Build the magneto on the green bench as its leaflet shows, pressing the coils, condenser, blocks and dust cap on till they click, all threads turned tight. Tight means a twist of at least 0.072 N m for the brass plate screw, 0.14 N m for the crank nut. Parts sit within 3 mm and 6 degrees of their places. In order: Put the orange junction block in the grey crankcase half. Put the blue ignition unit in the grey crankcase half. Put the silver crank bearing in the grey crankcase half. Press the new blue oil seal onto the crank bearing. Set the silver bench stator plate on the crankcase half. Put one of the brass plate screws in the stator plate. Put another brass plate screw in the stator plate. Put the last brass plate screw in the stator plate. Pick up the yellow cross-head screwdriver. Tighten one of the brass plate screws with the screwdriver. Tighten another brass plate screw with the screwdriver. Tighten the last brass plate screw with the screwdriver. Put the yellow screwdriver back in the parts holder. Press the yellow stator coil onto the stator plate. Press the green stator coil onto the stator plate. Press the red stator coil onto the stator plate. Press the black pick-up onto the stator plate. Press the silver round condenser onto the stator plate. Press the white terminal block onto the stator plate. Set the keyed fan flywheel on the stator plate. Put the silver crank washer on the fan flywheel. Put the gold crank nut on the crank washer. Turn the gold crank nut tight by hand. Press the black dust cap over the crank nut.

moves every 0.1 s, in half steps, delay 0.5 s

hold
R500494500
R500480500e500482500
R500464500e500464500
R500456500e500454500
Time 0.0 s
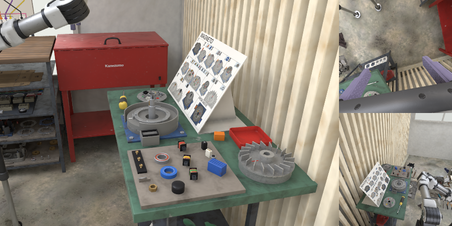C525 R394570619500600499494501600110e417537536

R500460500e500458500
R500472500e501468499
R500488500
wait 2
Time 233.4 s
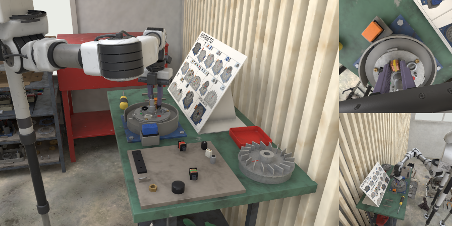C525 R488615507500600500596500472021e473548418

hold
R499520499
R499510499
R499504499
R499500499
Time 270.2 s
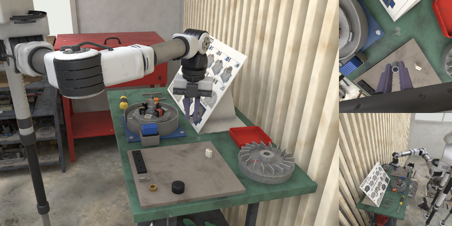C525 R514606469500600499599500488014e456550400

R453518582500474500500
R467528558501480501500
R482532533501486501500
R492522515
hold
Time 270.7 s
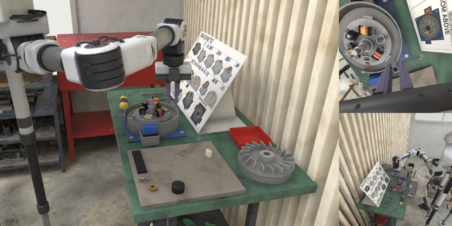C525 R500605493500600499599500513014e466549409

R500500500
hold
R501502499
R501510499
R501520499
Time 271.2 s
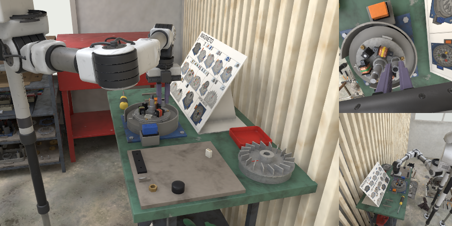C525 R495611501499600499597501524014e471552415

R501520499
R501514501
R501508501
R500508500
R499508499
R500510500
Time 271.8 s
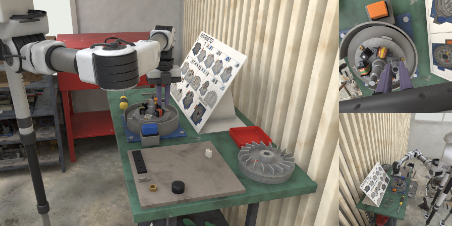C525 R495613501499600499597501524014e471553414

R500510500
R500508500
hold
hold
R501512499
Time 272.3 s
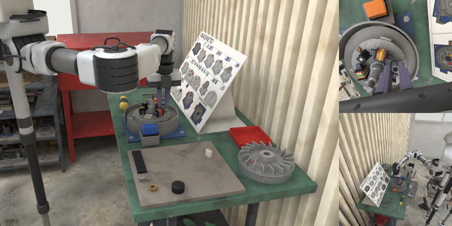C525 R495616501499600500597501524014e471554414

R501518499
R501524499
R501530499
hold
hold
R501516499
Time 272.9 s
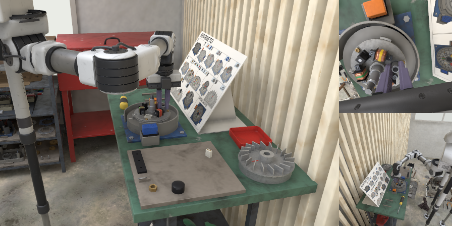C525 R495616501500600500597501524014e471554415

R501508499
R501506499
hold
hold
R501502499
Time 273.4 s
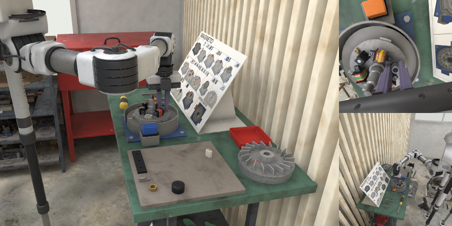C525 R495617501500600500597500524014e471555415

R501498499
hold
hold
R501498499500500500510
R501498499500500500508
hold
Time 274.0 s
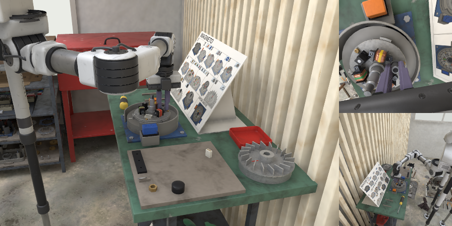C525 R495617501500600500597501524014e471555414

hold
hold
hold
hold
hold
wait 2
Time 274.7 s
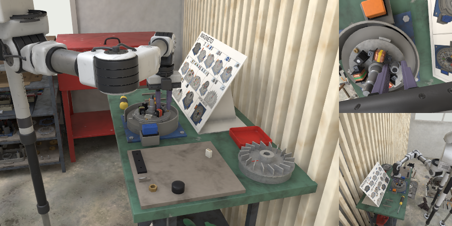C525 R496617501500600500597500524022e471554414

R500488500
R502474496
R509452483500494500500
R520440465500488500500
R538450441500484500500
R551474417500482500496e461502457
R558496406500482500500e458516454
R558510403499482499500
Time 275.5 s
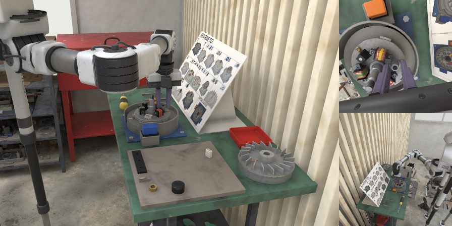C525 R496613500500600499597500524022e470552413

R559518405499482499500
R558526406499480499500
R556532407500480500500
R555536409500482500500
R553542413499482499500
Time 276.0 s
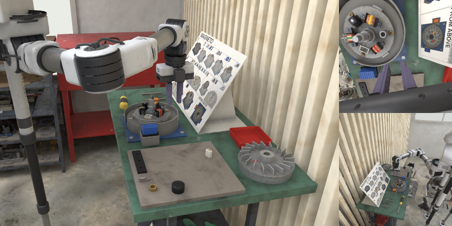C525 R507605482500600500592500539019e461552403

R548544420499482499500
R536542439499486499500
R524534461499490499500
R511522482
hold
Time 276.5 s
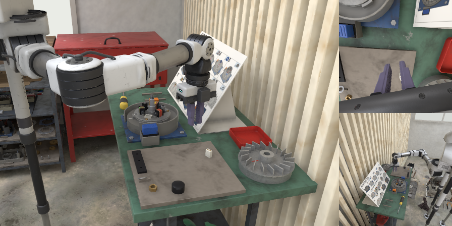C525 R522613458499600500584500554018e455557398

hold
hold
hold
R501514501
R501528501
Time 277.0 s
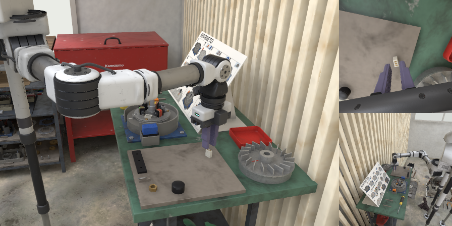C525 R530621447500600500579500561018e454560397

R500530503
R500520503
R499510501
R500504500
hold
R500500500500500500482
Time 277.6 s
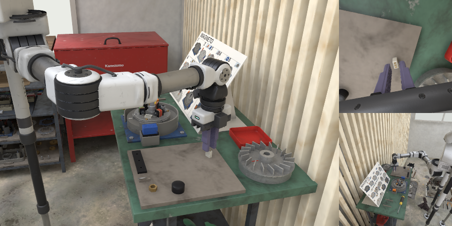C525 R530625447500600500579500561018e454562397

hold
hold
hold
hold
hold
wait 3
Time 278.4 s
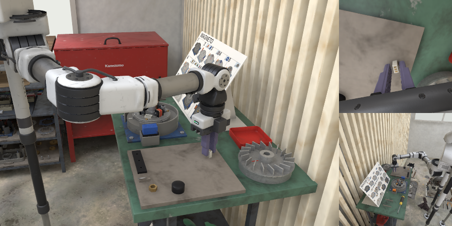C525 R530627447500600500579500561018e454563398

hold
R500486500
R499470501
R484452515500492500500
R466444531499484501500
R447444549499476501500e493476495
R435450563501474501500e493486495
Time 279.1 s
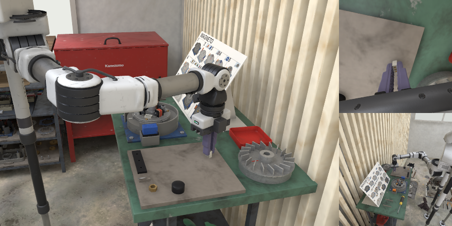C525 R530626447500600500579500561009e454562397

R427460568501472501500e494488497
R424468571501472501500e496480498
R421476573500472500500e501488501
R422478575500472500500e510492507
R422484575501472501500e515488513
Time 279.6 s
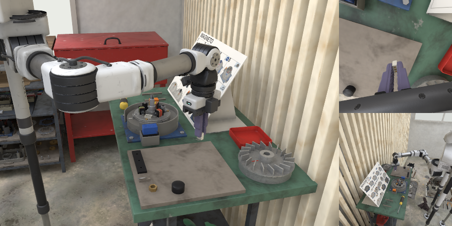C525 R520613456500600499569500573009e452556396

R421494573500472503500e523492519
R423500573500472503500
R429510568501474501500
R447524549501478501500
R469530528501486501500
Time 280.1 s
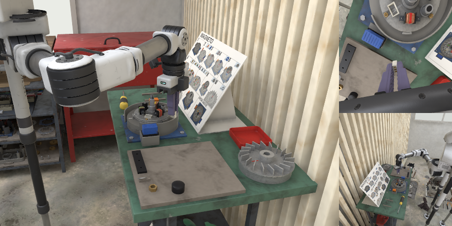C525 R499606475501600499548500588009e453553397

R488522514500492500500
R496508504500498500500
hold
hold
R501510499
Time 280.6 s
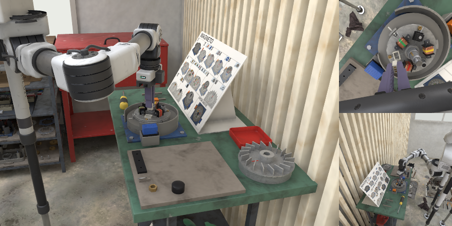C525 R483610489500600499529501596009e459554402

R503520500
R503518500
R500512500
R500510500
R500510500
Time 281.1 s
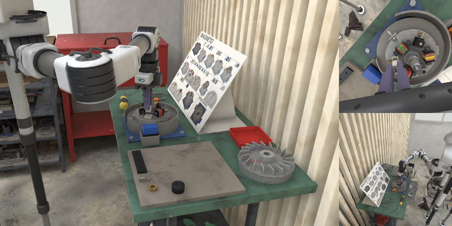C525 R483611489500600499528501596009e460555402

R500508500
R500510500
R500512500
R500508500
hold
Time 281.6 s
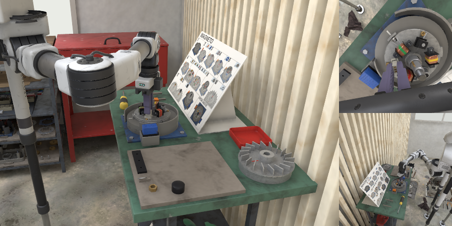C525 R483615489500600499528501596009e460556402

hold
R501512499
R501518499
R501524499
R500530500
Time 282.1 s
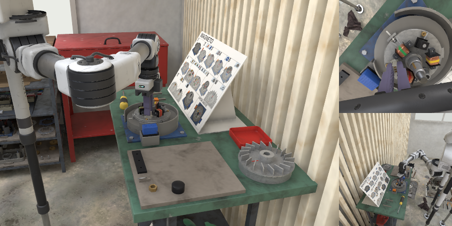C525 R483616489500600499528501596009e460557402

R501530499
hold
R501520499
R501512499
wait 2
R501504499
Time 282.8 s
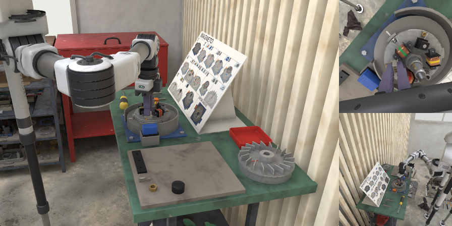C525 R483616489500600499528500596009e460557402

R501498499
hold
R501496499
hold
hold
R501496499500500500510
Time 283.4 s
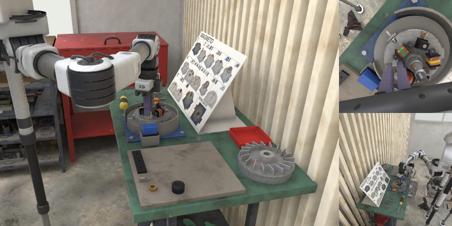C525 R483616489500600499528501596009e460557402

R501496499500500500508
hold
hold
hold
hold
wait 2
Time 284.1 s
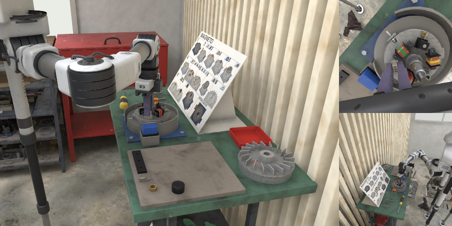C525 R483616489500600499528501596019e460556402

R500474500
R500446500
R500424500
R500414500500500500533
R501402499500506500500
R506396497500512500500
R519396488500520500500
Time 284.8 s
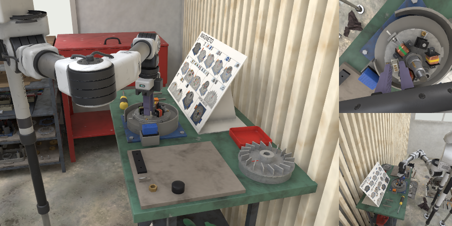C525 R483612489500600499528501596017e460554402

R535402479500528500500
R558424463500532500500e475438499
R576448452500532500500e475446499
R589476446500530500500e486472499
R594498443500530500500e501498501
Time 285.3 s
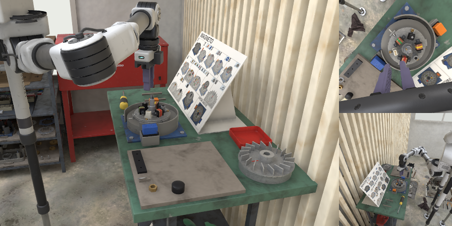C525 R484588489500600499534501594034e458540403

R594516440500532500500
R593528441499532499500
R591538443499532499500
R590542444499530499500
R587548447500530500500
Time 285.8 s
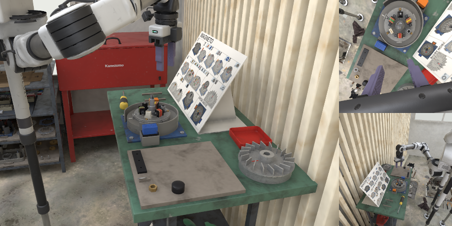C525 R502573478500600500558500581050e454531403

R586552448499532499500
R586556448499532499500
R584558450500530497500
R583560451500530497500
R580564451499532499500
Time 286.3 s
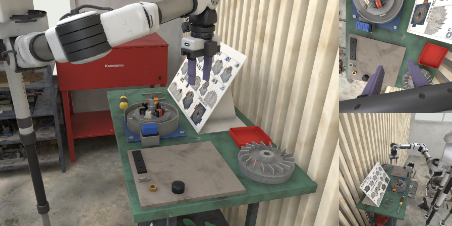C525 R526581463499600500579501562050e459536406

R578568452499532499500
R577570454499530499500
R574572456499530499500
R567572460499528499500
R549564471499522499500
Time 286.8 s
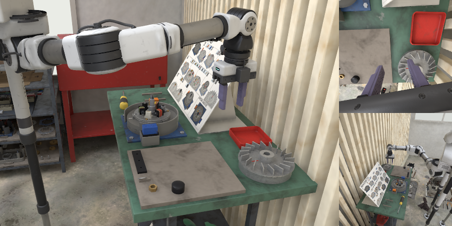C525 R548595450499600500593500537050e468544412

R530550483499516499500
R513530493
hold
hold
hold
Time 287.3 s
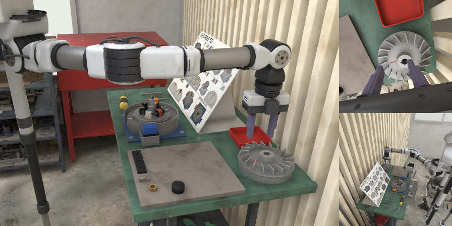C525 R566612439499600500599501511050e478554425

R503510500500502500500
R506520500
R504528502
R501528501
R500524500
